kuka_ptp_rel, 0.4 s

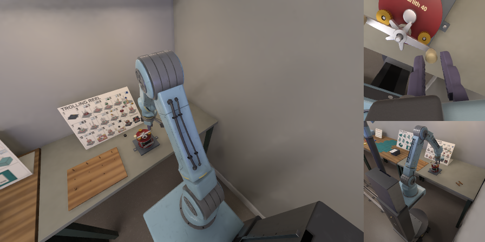R joints -1 26 -7 116 7 38 -69, 523 -15 963, 12 9 -99, 65 -76 1, 21. Torso joints 522. Base. Camera 5 135 1513, 57 -44 -70, -61 -79 0

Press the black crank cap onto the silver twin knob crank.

PTP_REL {A1 -5.35, A2 0.84, A3 -2.02, A4 -9.76, A5 -6.32, A6 10.78, A7 6.04}
GRIP(20.4)
